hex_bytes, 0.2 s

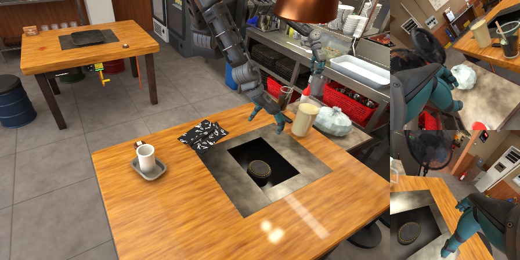R 282 576 718, 0 100 0, 89 0 -46, 96, tips 15 -12 123, 21 106 124, 4 106 125, -13 107 122. L 811 718 1456, 5 99 -9, -24 10 97, 37, tips 15 -21 124, 24 -73 126, 6 -73 125, -10 -40 66. Base. Camera 889, 1 65 76, 100 -2 0

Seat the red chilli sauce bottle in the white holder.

80080080080080080000080080080080080080080080080080080080070B8FB97C81680E7D89AB800800800800800800800800800800800800800800800
